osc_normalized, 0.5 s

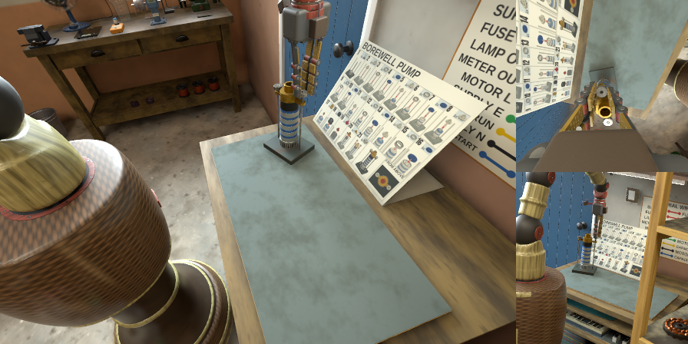R 637 -134 243, 1 0 -100, -100 5 -1, 22. Base. Camera 218 -561 555, 36 59 -72, 81 -58 -8

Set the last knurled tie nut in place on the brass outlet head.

[0.003, 0.001, -0.050, 0.003, -0.001, -0.360, 0.74, 0.000, 0.000, 0.000]
